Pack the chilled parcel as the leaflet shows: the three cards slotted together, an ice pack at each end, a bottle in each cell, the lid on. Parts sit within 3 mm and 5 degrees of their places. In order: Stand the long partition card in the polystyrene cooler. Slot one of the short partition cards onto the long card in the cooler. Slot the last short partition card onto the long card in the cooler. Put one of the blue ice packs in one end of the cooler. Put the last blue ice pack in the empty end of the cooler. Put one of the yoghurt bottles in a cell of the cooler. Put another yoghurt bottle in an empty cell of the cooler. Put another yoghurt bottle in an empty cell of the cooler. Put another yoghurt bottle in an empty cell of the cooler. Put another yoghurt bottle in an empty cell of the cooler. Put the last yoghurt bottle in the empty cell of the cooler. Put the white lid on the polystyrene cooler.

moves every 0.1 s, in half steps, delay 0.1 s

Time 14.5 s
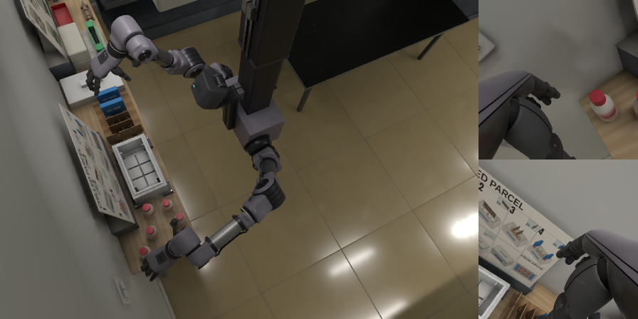C568 R414766424500600500411500455096t515488623i526605624m505606625r484606622l460602603e477781461 L456837289500600500589500545096t515512623i526395624m505394625r484394622l460398603e549791337

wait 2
Rr501490501l500498501
Rr504458494l505476507
Rr505437467l511447495
Rr503450447l512441467
Rr501480458l507463454
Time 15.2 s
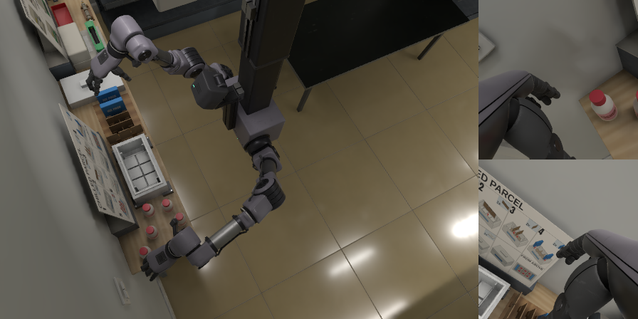C568 R414766424500600500411500455096t515488623i526605624m505606625r488561613l466573609e477781461 L456837289500600500589500545096t515512623i526395624m505394625r484394622l460398603e549791337

Rr500498478l501491467
Rr500500492l499502486
Rr500500496l500501494
B497501505
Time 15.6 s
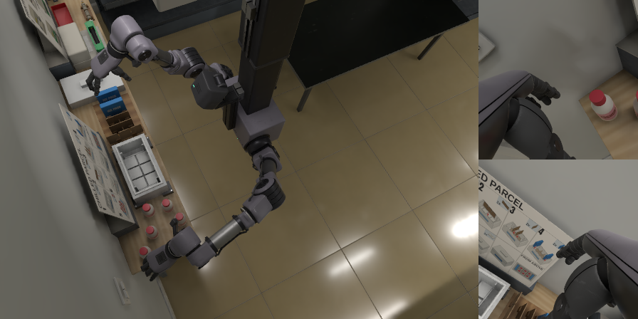C568 R414766424500600500411500455096t515488623i526605624m505606625r489540568l473538563e477781461 L456837289500600500589500545096t515512623i526395624m505394625r484394622l460398603e549791337

B488504517
Rl500500499 B477508533
B466511548
B457514559
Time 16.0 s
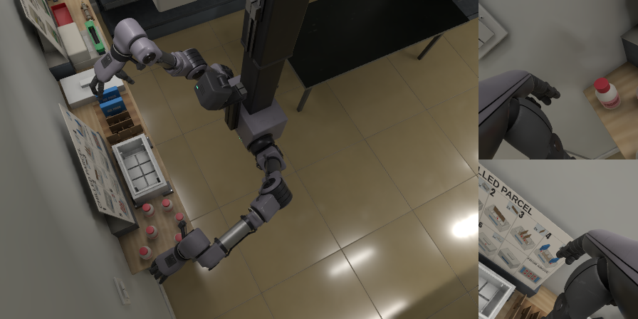C568 R419765419500600500413500451096t515488623i526605624m505606625r489540566l473538560e481781458 L468836286500600500587500549096t515512623i526395624m505394625r484394622l460398603e559791339

B453515565
B452515568
B452514567
B457513560
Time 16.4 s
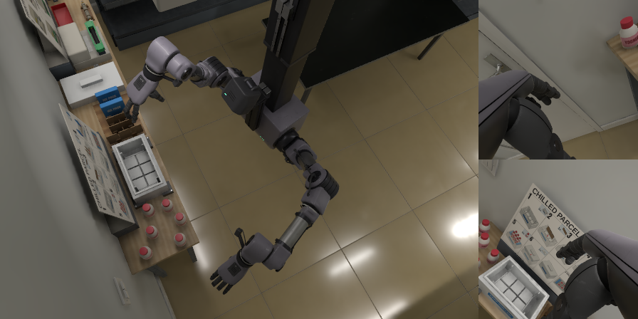C568 R449766400500600500424500435096t515488623i526605624m505606625r489540566l473538560e502781451 L523836279500600500576500565096t515512623i526395624m505394625r484394622l460398603e601791348

B466511549
B475508537
B487504520
hold
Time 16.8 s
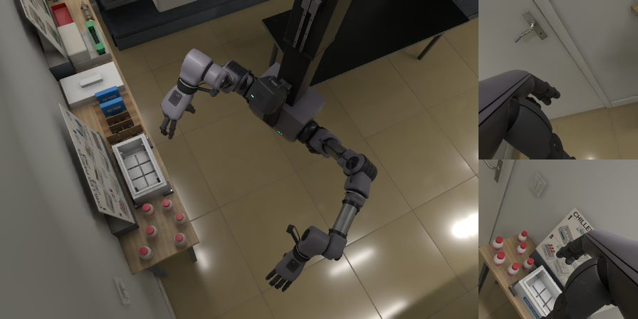C568 R475766390500600500435500424096t515488623i526605624m505606625r489540566l473538560e518781448 L567837282500600500565500576096t515512623i526395624m505394625r484394622l460398603e633791362

hold
hold
hold
hold
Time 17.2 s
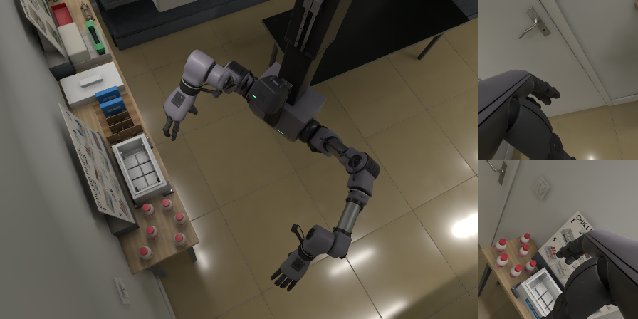C568 R476766389500600500436500423096t515488623i526605624m505606625r489540566l473538560e519781448 L568836282500600500564500577096t515512623i526395624m505394625r484394622l460398603e635791363

hold
hold
hold
hold
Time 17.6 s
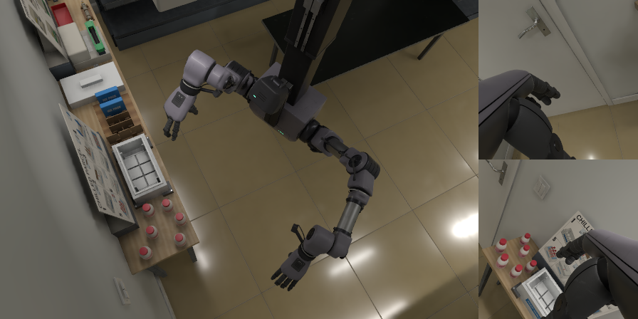C568 R476766389500600500436500423096t515488623i526605624m505606625r489540566l473538560e519781448 L569836282500600500564500577096t515512623i526395624m505394625r484394622l460398603e635791363

hold
R500498500e500498500 L500498500
R500492500e500492500 L500492500e500492500
R500484500e500484500 L500484500e500484500
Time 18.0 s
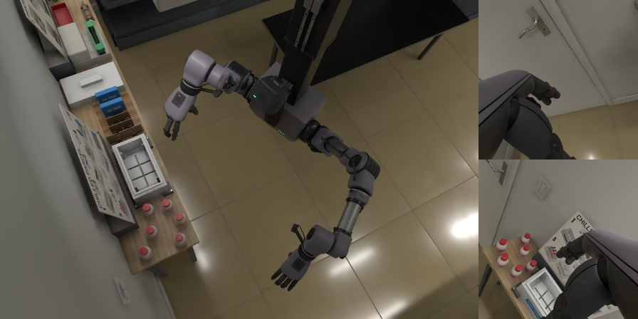C568 R476765389500600500436500423096t515488623i526605624m505606625r489540566l473538560e519780448 L569836282500600500564500577096t515512623i526395624m505394625r484394622l460398603e635791363

R500478500e500476500 L500478500e500476500
R500472498e500470500 L500472500e500472500
R500466498e500464500 L500466500e500466500
R500458500e494466493 L500460500e500460500
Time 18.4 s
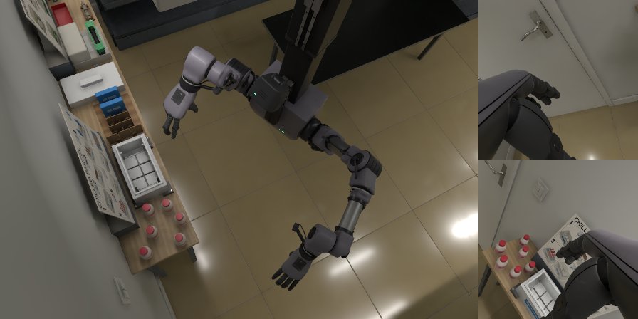C568 R476760389500600500436500423096t515488623i526605624m505606625r489540566l473538560e519774448 L569831282500600500564500577096t515512623i526395624m505394625r484394622l460398603e635784363

R500454500e486470485 L500454500e498458500
R498450498e489468486 L500450500e498456500
R500448498e497460497 L500450498e498456500
R500450500e500456500 L500450500e498456500
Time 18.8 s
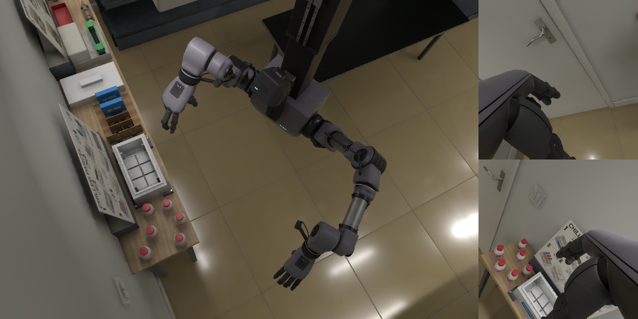C568 R476750389500600499436499423096t515488623i526605624m505606625r489540566l473538560e517766446 L569820282500600500564500577096t515512623i526395624m505394625r484394622l460398603e634774364

R500452500e500456502 L500454500e500456500
R498452498e500456502 L500456500e500456500
R500448498e500456502 L500452500e500456500
R500450498e500456500 L500454500e500456500
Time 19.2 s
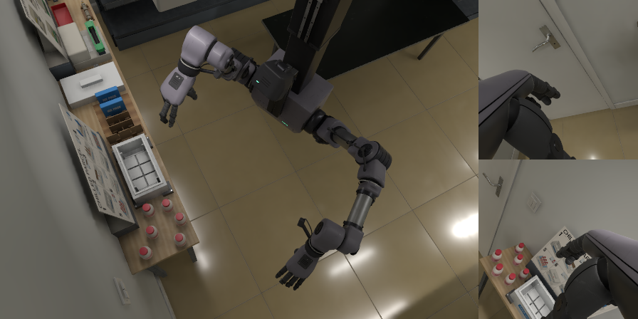C568 R476741389500600499436499423096t515488623i526605624m505606625r489540566l473538560e517759446 L569811282500600500564500577096t515512623i526395624m505394625r484394622l460398603e634767364

R500454498e500456500 L500456500e500456500
R498454498e500456500 L500456500e500456500
R500454498e500456500 L500456500e500458500
R500452498e500456502 L500456500e500456500
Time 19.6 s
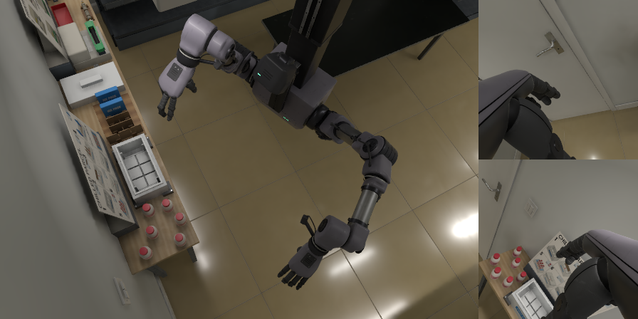C568 R476729389500600499436499423096t515488623i526605624m505606625r489540566l473538560e517746446 L569800282500600500564500577096t515512623i526395624m505394625r484394622l460398603e634754364

R500450498e500456502 L500456500e500456500
R498452498e500456500 L500454500e500456500
R498454498e500456500 L500456500e500456500
R500454498e500456500 L500456500e500456500
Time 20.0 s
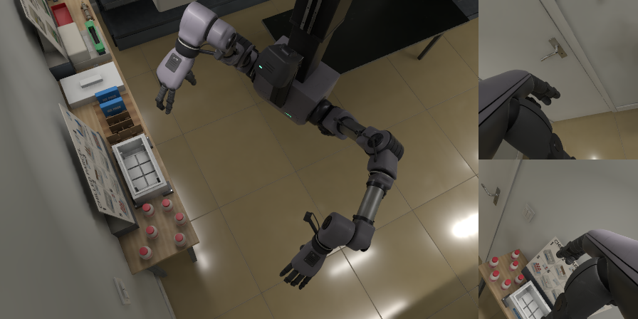C568 R476720389499600499436499423096t515488623i526605624m505606625r489540566l473538560e517739446 L569791282500600500564500577096t515512623i526395624m505394625r484394622l460398603e634747364

R500452498e500458500 L500456500e500458500
R500450498e500456502 L500452500e498456500
R500450498e500456502 L500452500e500456500
R500450498e500456502 L500454500e500456500
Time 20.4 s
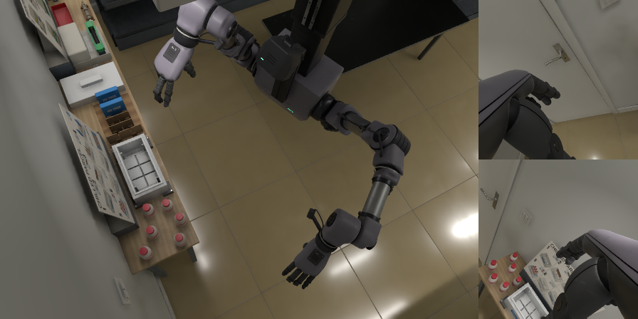C568 R476711389499600499436499423096t515488623i526605624m505606625r489540566l473538560e517729446 L569781282500600500564500577096t515512623i526395624m505394625r484394622l460398603e634737364

R500456498e500458500 L500460500e500458500
R498452498e500456500 L500456500e500456500
R498452498e500456502 L500454500e500456500
R500452498e500456502 L500454500e500456500
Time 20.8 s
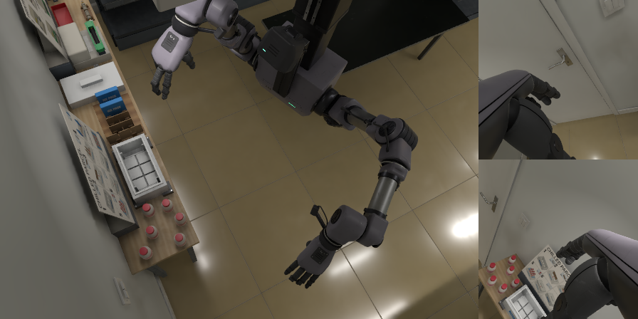C568 R476701389500600499436499423096t515488623i526605624m505606625r489540566l473538560e517719446 L569771282500600500564500577096t515512623i526395624m505394625r484394622l460398603e634727364

R500454498e500456500 L500458500e500456500
R500452498e500456500 L500456500e500456500
R500452498e500456500 L500454500e500456500
R500452498e500456500 L500454500e500456500
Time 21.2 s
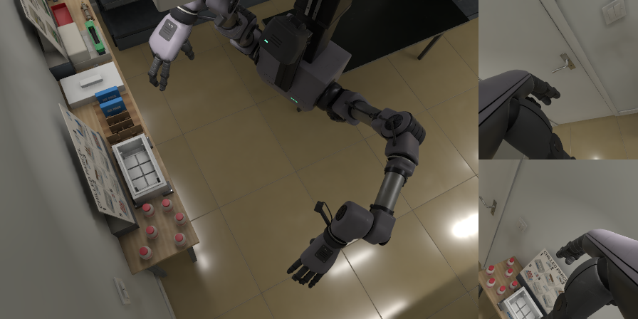C568 R476691389500600499436499423096t515488623i526605624m505606625r489540566l473538560e517709446 L569761282500600500564500577096t515512623i526395624m505394625r484394622l460398603e634717364

R500452498e500456500 L500454500e500456500
R498452498e500456502 L500454500e500456500
R498452498e500456502 L500456500e500456500
R500452498e500456500 L500456500e500456500
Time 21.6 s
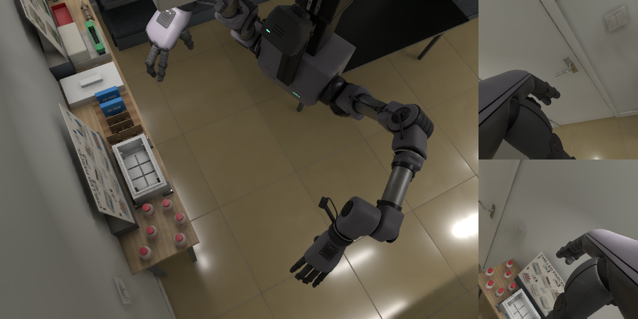C568 R476680389499600499436499423096t515488623i526605624m505606625r489540566l473538560e517699446 L569751282500600500564500577096t515512623i526395624m505394625r484394622l460398603e634707364

R500454498e500458500 L500456500e500456500
R500458498e500458500 L500460500e502458500
R500464500e514446515 L500468500e504460499
R500472500e516450519 L500474500e502468500
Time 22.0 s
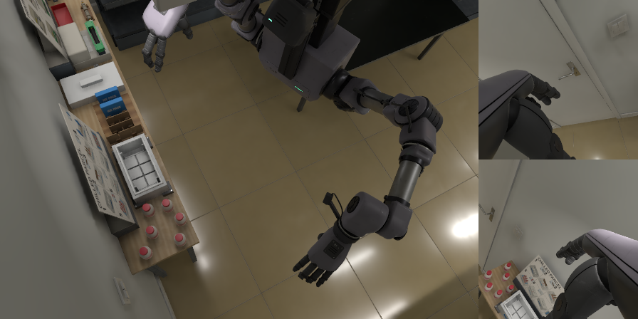C568 R476671389500600499436499423096t515488623i526605624m505606625r489540566l473538560e517689445 L569741282500600500564500577096t515512623i526395624m505394625r484394622l460398603e634697363

R500478500e508470509 L500480500e500476500
R500486500e500486500 L500486500e500486500
R500492500e500494500 L500490500e500492500
hold
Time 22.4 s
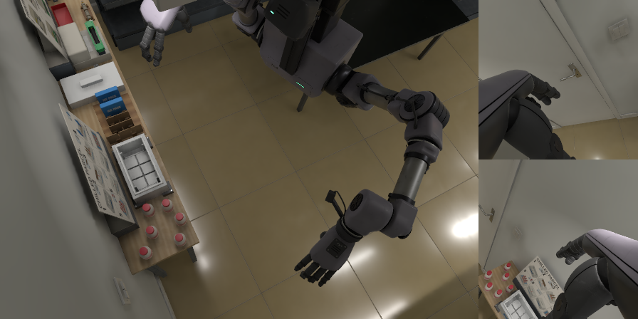C568 R476666389500600500436500423096t515488623i526605624m505606625r489540566l473538560e519681448 L569737282500600500564500577096t515512623i526395624m505394625r484394622l460398603e635692363

hold
hold
R491502496498496498500t500503501i500497501m500497500 L506506501502500500500
R479506488495492497500t500507501i499493501m500493500 L515516501503500497500
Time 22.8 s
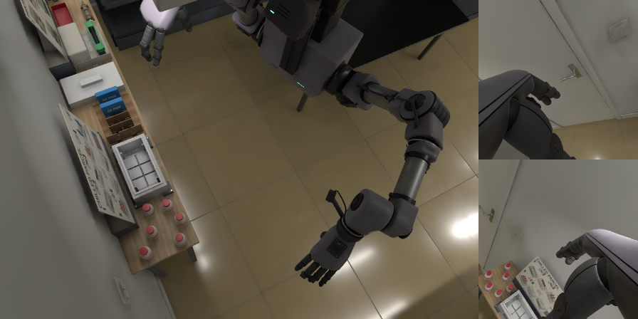C568 R476666389500600500436500423096t515488623i526605624m505606625r489540566l473538560e519681448 L569737282500600500564500577096t515512623i526395624m505394625r484394622l460398603e635691363

R463514481493486495500t500509501i499491501m500490500e445536465 L523532501505502495500
R454520475491480496500t500510500i499490500m500489500e435542465 L531542501507502494500
R435532473487476497500t500510500i499491500m500489500e425552467 L544556503509502494500
R418544473483472496500t500511500i499490500m500490500 L553572507512502491500
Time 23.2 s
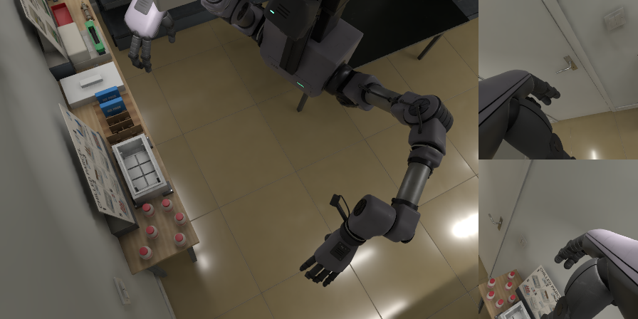C568 R465670383504600493448495414076t515501624i525592626m505592625r489540566l473538560e505690441 L577746283504600505565493576096t515512623i526395624m505394625r484394622l460398603e640695361

R404560474479470498500t500511500i499490500m500490500 L560586512514504489500
R400568481476470503500t500511500i499490500m500490500 L565594515516506488500
R398582491477470509500t500511500i499490500m500489500 L568602522516508488500
R407588504481472514500t500510500i499490500m500489500 L563600527516508488500
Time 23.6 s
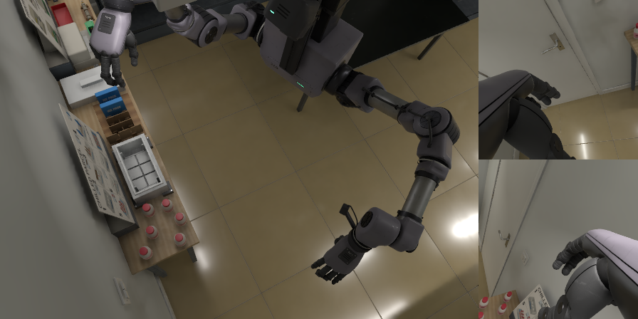C568 R446683379505598479467482407053t515513624i524580626m505581625r489540566l473538560e489705436 L589764286512598515566481572096t515512623i526395624m505394625r484394622l460398603e648702358

R417598514481476518500t500510500i499489500m500489500 L561600534516510488500
R427606524484478522500t500509500i499489500m500489500 L557602539518512488500
R439610532489478525500t500510500i499493500m500489500 L554602544516512488500
R451616539492478528500t500509500i499493500m500495500 L551604548516512490500
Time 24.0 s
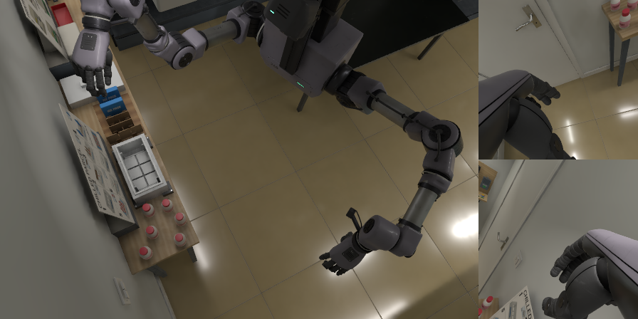C568 R429705382495594467488467406027t515525624i522567626m505567625r489540566l473538560e470733436 L603786294521594526570467564096t515512623i526395624m505394625r484394622l460398603e659714355

R468618542496478529500t500503500m500496500 L546602553516514490500
R481620543502476530500t500501500i500498499m500499500 L543600558514516491500
R489622543506476529500t500505498i500496498m500496498r500500499l500500499 L538598563515518493500
R497622544510478527500t500501500i500499500m500499500r500500499l500499500 L533598567515518495500
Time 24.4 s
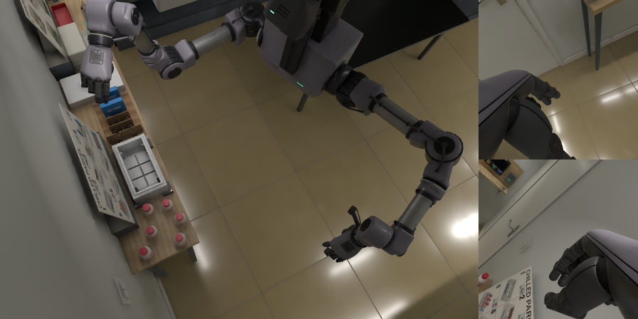C568 R422731391479591464513466407016t515531624i522562625m505561625r489540566l473538559e460763446 L613809306531589533574456551096t515512623i526395624m505394625r484394622l460398603e669729355

R501624543513478524500t500501500m500499500l500500501 L530598571513518495500
R501622543516478517500t501508498i500497499m500496499r500500499l500500499 L522594575511520496500
R499624543517478513500t500500501i500501500m500501500r500500501l500501500 L517594580510522498500
R493622542518482508500t500498501 L510594584508522498500e525584521
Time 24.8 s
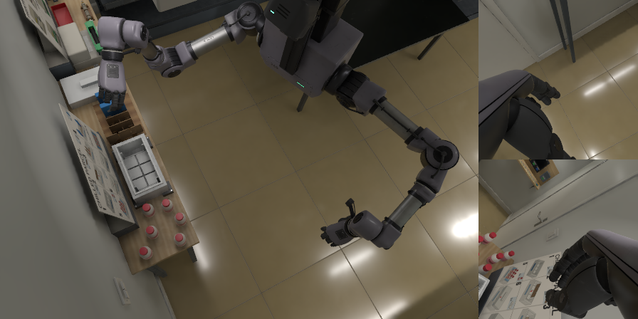C568 R422758401469590469533479408007t516536623i521559625m505558624r489540565l473538559e458785463 L620830322539585537578449535096t515512623i526395624m505394625r484394622l460398603e677747358

R489620543519486502500t499496501r500500501l500500501 L502592587508522500500e515560521
R485620544518488498500 L501588588506524501500e518586535
R483620547515492495500 L489584590503524503500
R482618551511494496500 L476580595501522504500
